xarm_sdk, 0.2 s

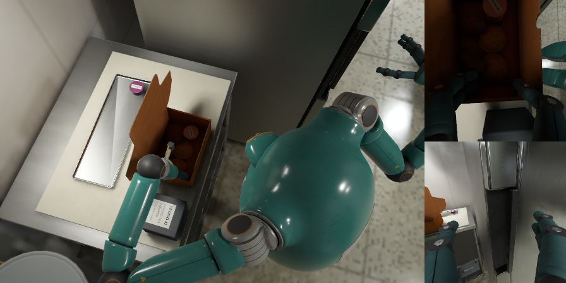R 7 -502 288, 100 0 -7, 0 -100 0, 126, tips 0 -75 146, 12 74 147, -12 74 147. L 352 179 88, 9 -30 -95, -96 -28 0, 60, tips 0 39 145, 12 -38 147, -12 -39 147. Base. Camera 28 383 1186, 24 -31 -92, -78 -63 1
right.set_servo_cartesian([7.4, -502.5, 288.0, 177.4, -85.9, 2.4])
right.set_gripper_position(850)
right.move_thumb(0.0, -74.9, 145.6)
right.move_index(11.5, 73.6, 146.7)
right.move_middle(-11.5, 73.6, 146.7)
left.set_servo_cartesian([352.4, 179.1, 88.1, -179.9, -18.5, -74.0])
left.set_gripper_position(405)
left.move_thumb(0.0, 38.9, 145.3)
left.move_index(11.5, -37.8, 146.8)
left.move_middle(-11.5, -38.7, 147.2)
base.move(0.0, 0.0, 0.0)

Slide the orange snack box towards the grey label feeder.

right.set_servo_cartesian([7.4, -502.1, 288.2, 177.0, -85.9, 2.8])
left.set_servo_cartesian([338.8, 213.2, 87.1, -180.2, -18.5, -73.7])
left.set_gripper_position(403)
left.move_thumb(0.0, 39.2, 145.3)
left.move_index(11.5, -37.6, 146.8)
left.move_middle(-11.5, -37.9, 147.3)
base.move(0.0, -0.1, 0.0)
